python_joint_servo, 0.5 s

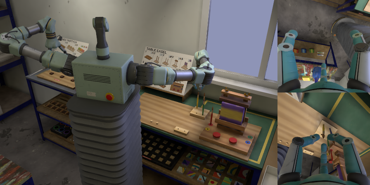R joints 69 54 -69 73 -139 110 -95, 546 -442 199, 0 0 -100, -23 -97 0, 26, tips 0 -21 146, 18 10 147, -18 11 147. L joints 38 113 -19 126 -102 117 -75, 243 460 441, 0 0 -100, 48 -88 0, 142, tips 0 82 147, 71 -41 147, -71 -41 147. Torso joints 469. Base. Camera -1136 -600 1131, 81 29 -50, 32 -95 -3
right.servo_j([1.211, 0.938, -1.198, 1.272, -2.418, 1.920, -1.661])
right.gripper.move(0.026)
right.move_thumb(0.000, -0.021, 0.146)
right.move_index(0.018, 0.010, 0.147)
right.move_middle(-0.018, 0.011, 0.147)
left.servo_j([0.663, 1.974, -0.333, 2.196, -1.784, 2.048, -1.310])
left.gripper.move(0.142)
left.move_thumb(0.000, 0.082, 0.147)
left.move_index(0.071, -0.041, 0.147)
left.move_middle(-0.071, -0.041, 0.147)
torso.move(0.469)
base.move(0.000, 0.000, 0.000)

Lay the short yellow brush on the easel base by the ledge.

right.servo_j([1.118, 0.905, -1.180, 1.221, -2.405, 1.806, -1.628])
right.move_thumb(0.000, -0.022, 0.146)
right.move_index(0.017, 0.011, 0.147)
